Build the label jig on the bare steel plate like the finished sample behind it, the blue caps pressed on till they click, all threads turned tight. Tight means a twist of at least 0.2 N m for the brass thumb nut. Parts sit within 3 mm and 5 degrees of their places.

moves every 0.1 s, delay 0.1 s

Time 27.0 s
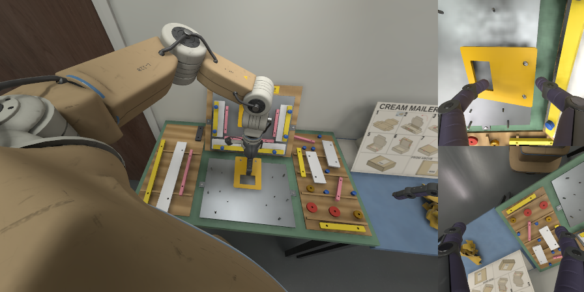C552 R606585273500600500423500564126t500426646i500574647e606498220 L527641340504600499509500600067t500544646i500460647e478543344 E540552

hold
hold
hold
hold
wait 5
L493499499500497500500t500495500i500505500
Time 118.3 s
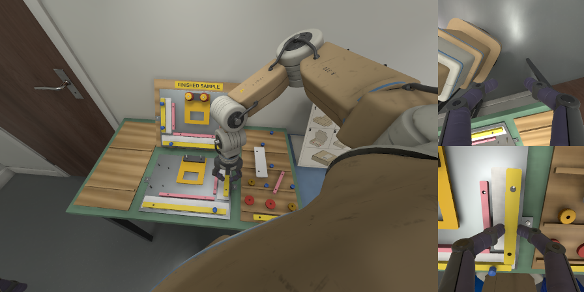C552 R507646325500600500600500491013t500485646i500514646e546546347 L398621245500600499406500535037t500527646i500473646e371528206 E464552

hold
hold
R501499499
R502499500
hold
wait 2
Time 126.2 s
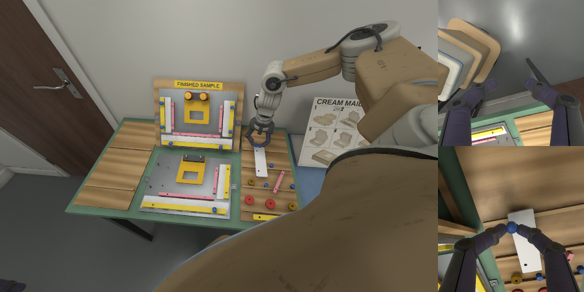C552 R535644362500600500594500467012t500487646i500515647e576542345 L398621245499600499406500535037t500527646i500473646e371528206 E464552

R453499460
R455499461499501500500
R459498464
R464498469
R474499477
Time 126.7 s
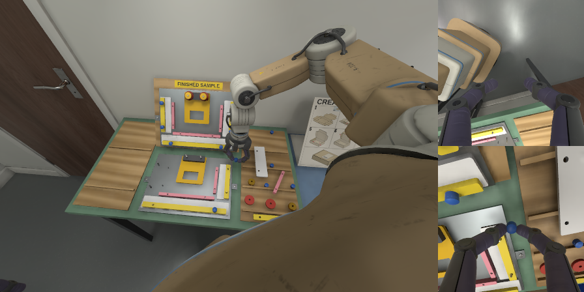C552 R513644343501600500594499466011t500486646i500515647e558545348 L398621245500600499406500535037t500527646i500473646e371528206 E464552

R483499485
R492499492
hold
hold
hold
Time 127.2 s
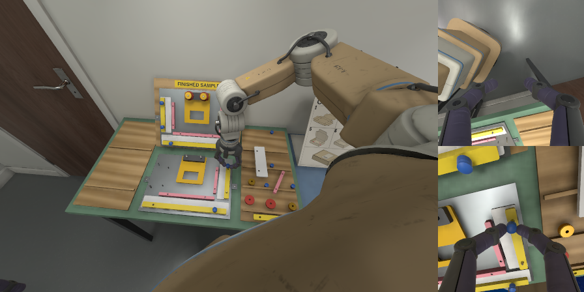C552 R508644339500600500594500466011t500486646i500515647e553546348 L398621245500600499406500535037t500527646i500473646e371528206 E464552

hold
hold
R502499500
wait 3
R501500499
R501501498
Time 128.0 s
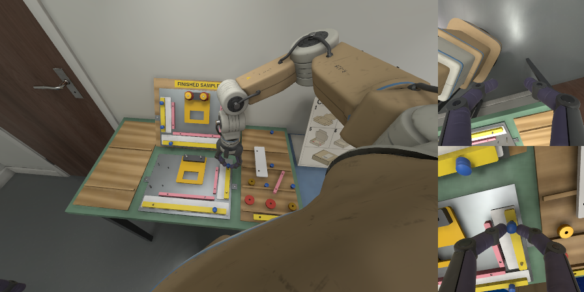C552 R509644340500600500594500466011t500486646i500515647e553546348 L398621245500600499406500535037t500527646i500473646e371528206 E464552

R501502498
R500503499
R500504499i500494498
R501504499
R501505499
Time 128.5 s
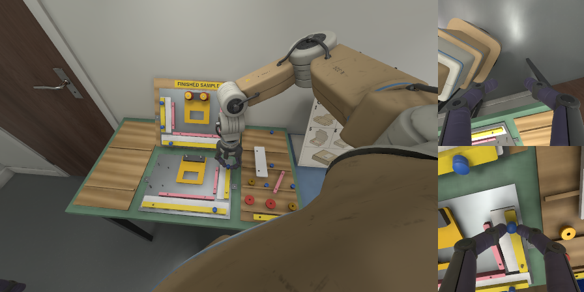C552 R509646339500600500594500466012t500486646i500515647e553547348 L398621245500600499406500535037t500527646i500473646e371528206 E464552

R501505499
hold
hold
hold
Rt500503499i500497499
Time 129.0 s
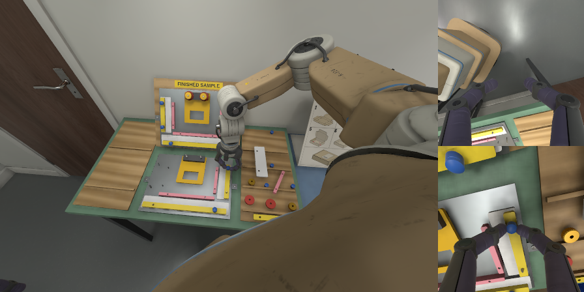C552 R509648339500600500594500466012t500486646i500515647e553548347 L398621245500600499406500535037t500527646i500473646e371528206 E464552

R501498499t500499500i500499500
Rt500498500i500502500
R501496499t500496500i500504500
R501489500t500491500i500508500
R502481501500502500500t500493500i500506500
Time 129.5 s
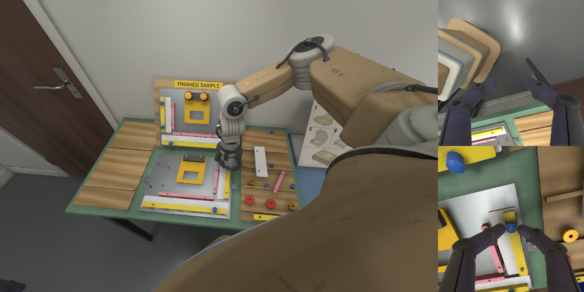C552 R509647339500600500594500466017t500483647i500517647e553548347 L398621245500600499406500535037t500527646i500473646e371528206 E464552

R509474507500508500500e513481502
R518472515499517501500
R528481524498527501500
R534492530497534502500
R536498532497538502500
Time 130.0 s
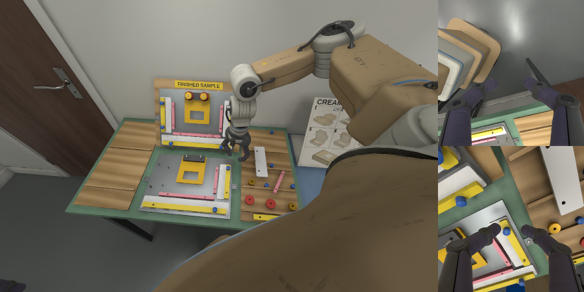C552 R519637349498600498576500435029t500477647i500522647e567541347 L398621245500600499406500535037t500527646i500473646e371528206 E464552

R533499530498538503500
R531499528499539503500
R530498526499539503500
R529499524499539503500
R528499524500539503500e519499492
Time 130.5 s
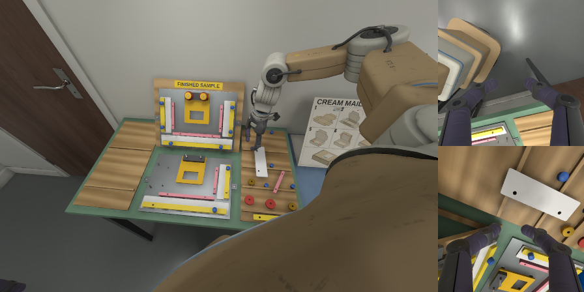C552 R533637362491600498523500403029t500477647i500522647e581542343 L398621245500600499406500535037t500527646i500473646e371528206 E464552

R527499524501538503500
R528498525501539503500
R529499525501539503500
R530498526502539503500
R531499527503538503500
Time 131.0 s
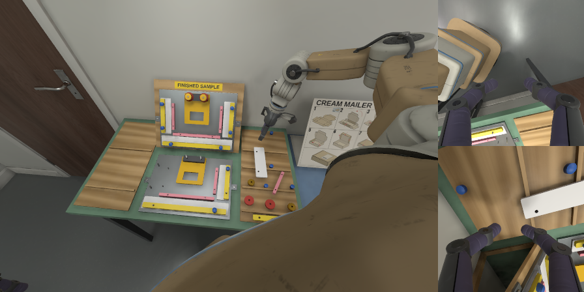C552 R548638376487599506455499411029t500477647i500522647e591543339 L398622245500600499406500535037t500527646i500473646e371528206 E464552

R532501528503538503500
R530507526503534502500
R527513523503528501500
R518514517502519500500
R511512510502511500500
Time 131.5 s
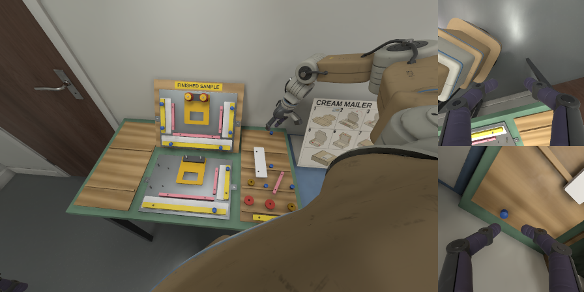C552 R563643391490598518411500454029t500477647i500522647e593547337 L398622245499600499406500535037t500527646i500473646e371528206 E464552

R505506504501505500500
R502501500501502500500
hold
R500498498
hold
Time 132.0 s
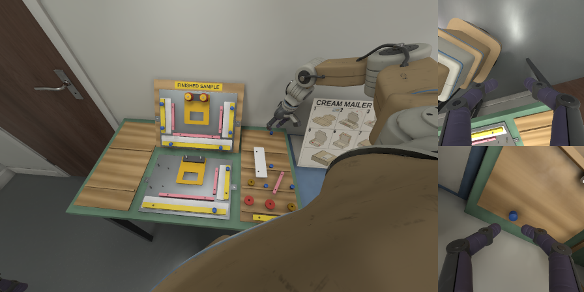C552 R565645392491598519409500458029t500477647i500522647e592548337 L398622245499600499406500535037t500527646i500473646e371528206 E464552

hold
R499498498
R498497497
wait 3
R499505499
R498511499
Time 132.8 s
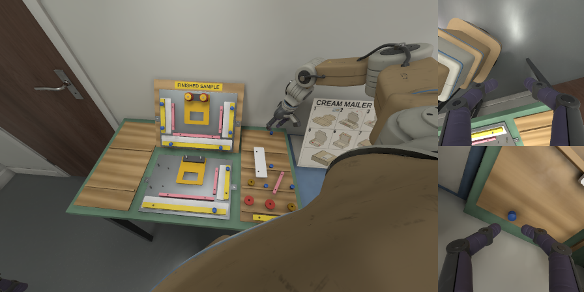C552 R565645392491598519409500458029t500477647i500522647e593548337 L398622245499600499406500535037t500527646i500473646e371528206 E464552

R498514499
R499513499
R500512499500499500500
R500509499
R499505498
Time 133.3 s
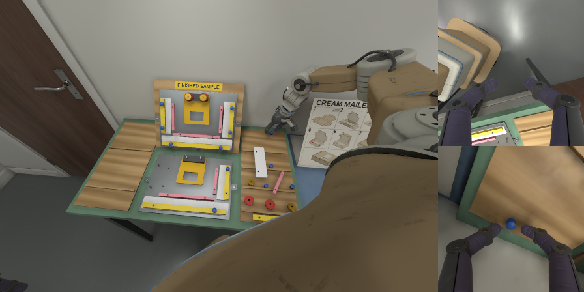C552 R564652392491598519409500458029t500477647i500522647e590551338 L398622245499600499406500535037t500527646i500473646e371528206 E464552

hold
hold
hold
Rt500506500i500494500
R500500498500499500500
hold
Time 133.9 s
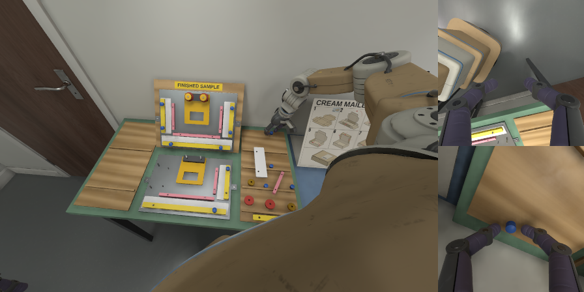C552 R564653393491598519410500457026t500478647i500521647e589552338 L398622245500600499406500535037t500527646i500473646e371528207 E464552

R499500498500499500500t500507499i500494500
Rt500508499i500494500
Ri500494500
Rt500507499i500494499
Rt500503499i500496499
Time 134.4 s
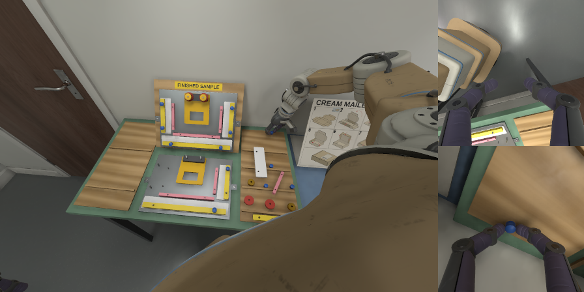C552 R564653393492598519410501456014t500484647i500514647e589552339 L398622245500600499406500535037t500527646i500473646e371528207 E464552

Rt500507497i500492496
R500499499t500510496i500487494
R500493498t500510496i500487494
R498484497500499500500t500510496i500487495
R494477491500498500500t500507498i500491497
R487476481500495500500t500504498i500494498
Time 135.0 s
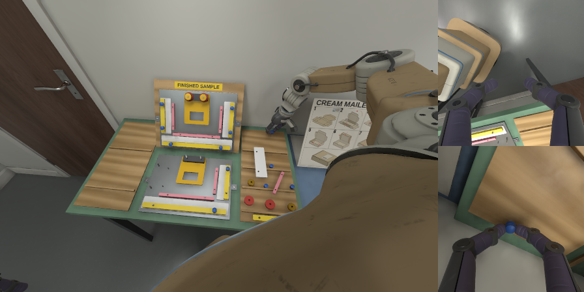C552 R563650392491598519410501456011t500485646i500513646e591549337 L398622245499600499406500535037t500527646i500473646e371528206 E464552

R478484467500491500500e512489495
R469493456500487500500t500505498i500492497e507493497
R464498450499483500500i500494498
R462499448499480501500t500506498i500493497
R463499448499478501500t500505498
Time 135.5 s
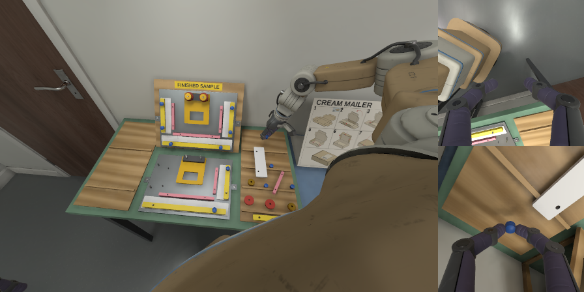C552 R550645373488598517422501438012t500485646i500513647e596546335 L398622245500600499406500535037t500527646i500473646e371528207 E464552

R462498447500477500500i500494498
R462499447500476500500i500492497
R462499448499476500500i500494498
R462499448499476501500e473507513
R463499449499478500500e468507516
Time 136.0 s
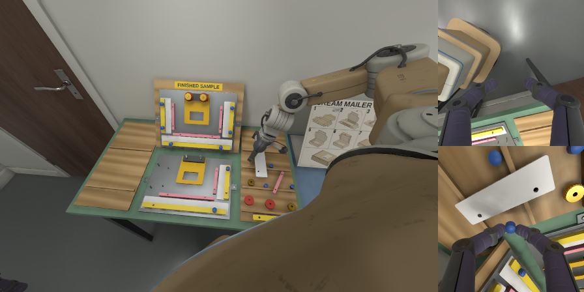C552 R532645349483598511450501413012t500485646i500513647e591549338 L398622245499600499406500535037t500527646i500473646e371528207 E464552

R463498448499479500500t500504499i500493498e460509516
R464499449499481500500e454512514
R467499453500484500500e451512511
R472499460500488500500e454510508
R479498471499492500500
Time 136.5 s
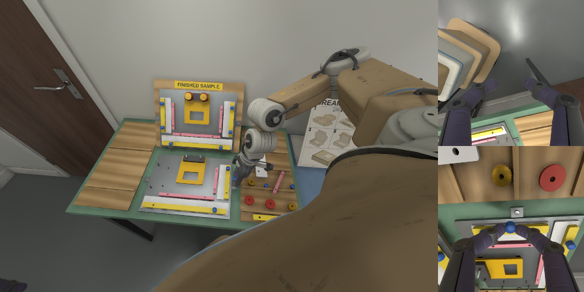C552 R513645323480598504483501401012t500484646i500513647e570554345 L398621245499600499406500535037t500527646i500473646e371528207 E464552

R486499480499495500500
R493499490
hold
hold
hold
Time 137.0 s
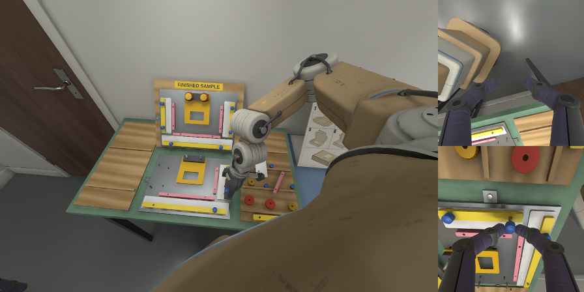C552 R507645314480598502492500400012t500484646i500513647e559556346 L398622245500600499406500535037t500527646i500473646e371528207 E464552

hold
hold
R502499500
hold
hold
hold
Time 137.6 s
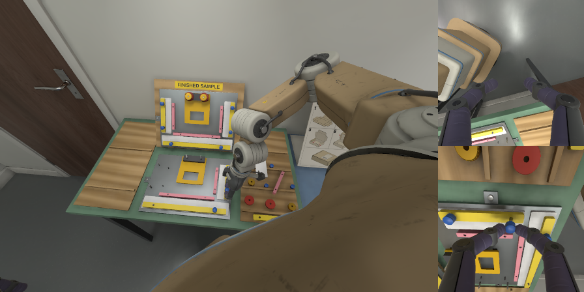C552 R507645315480598501491500400012t500484646i500513647e560556346 L398622245500600499406500535037t500527646i500473646e371528207 E464552

R500500499
R500502499
R500503499
R501503499
R501503499
R501504499
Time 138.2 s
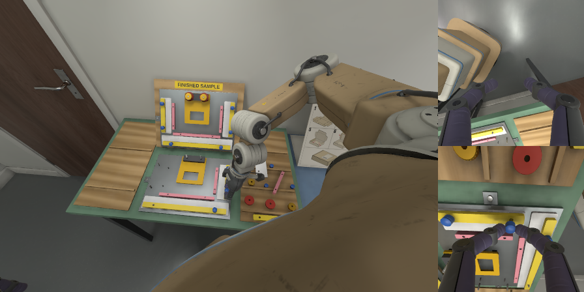C552 R507646315480598501491500400012t500484646i500513647e560557346 L398622245500600499406500535037t500527646i500473646e371528207 E464552

R501504499
R500504499
R500503499
hold
hold
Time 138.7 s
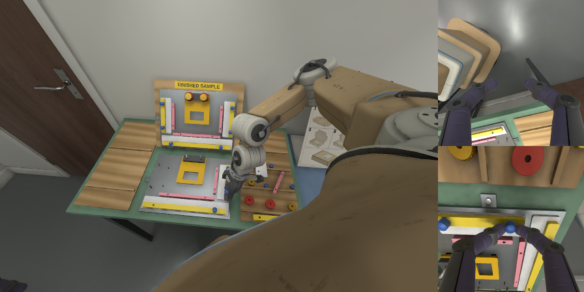C552 R507649314480598501491500400012t500484646i500513647e560559345 L398622245500600499406500535037t500527646i500473646e371528207 E464552

hold
R501498499t500502499i500497499
Rt500500499i500499500
Rt500498500i500502500
R501497500t500496500i500504500
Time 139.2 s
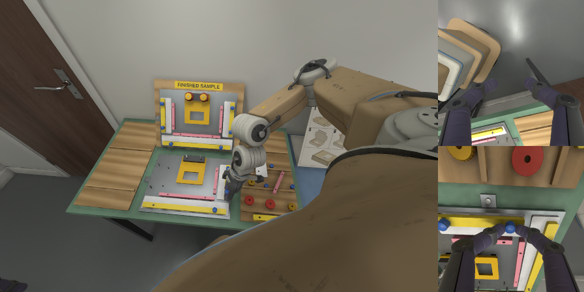C552 R507649314480598501491500400014t500483646i500514647e560559345 L398622245500600499406500535037t500527646i500473646e371528207 E464552

R501492500t500494500i500508499
R500486499500500499500t500496500
R499485498500500494500t500499500i500504500
R499487499499500488500
R499491500499500485500e456482501
